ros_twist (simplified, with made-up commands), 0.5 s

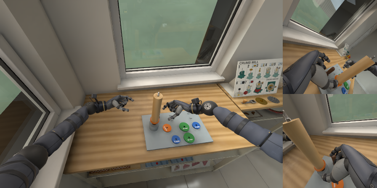R 535 -175 163, -18 73 -66, 97 22 -1, 42, tips 15 8 124, 15 86 125, 6 44 75, -10 40 66, -21 38 60. L 585 48 191, -34 -93 -17, -94 34 -1, 43, tips 15 -7 124, 15 -86 125, 6 -44 74, -10 -40 66, -21 -39 60. Base. Camera 132 -4 726, 71 -3 -70, -5 -100 0

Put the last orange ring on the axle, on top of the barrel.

right_twist: {linear: {x: -0.014, y: -0.016, z: -0.063}, angular: {x: -0.66, y: -0.15, z: -0.03}}
right_gripper: {position: 0.042}
right_thumb: {thumb_x: 0.000, thumb_y: 0.000, thumb_z: 0.000}
right_index: {index_x: 0.000, index_y: 0.000, index_z: 0.000}
right_middle: {middle_x: 0.000, middle_y: 0.000, middle_z: 0.000}
right_ring: {ring_x: 0.000, ring_y: 0.000, ring_z: 0.000}
right_little: {little_x: 0.000, little_y: 0.000, little_z: 0.000}
left_twist: {linear: {x: 0.000, y: 0.000, z: 0.000}, angular: {x: 0.00, y: 0.00, z: 0.00}}
left_gripper: {position: 0.043}
left_thumb: {thumb_x: 0.000, thumb_y: 0.000, thumb_z: 0.000}
left_index: {index_x: 0.000, index_y: 0.000, index_z: 0.000}
left_middle: {middle_x: 0.000, middle_y: 0.000, middle_z: 0.000}
left_ring: {ring_x: 0.000, ring_y: 0.000, ring_z: 0.000}
left_little: {little_x: 0.000, little_y: 0.000, little_z: 0.000}
cmd_vel: {linear: {x: 0.000, y: 0.000}, angular: {z: 0.000}}
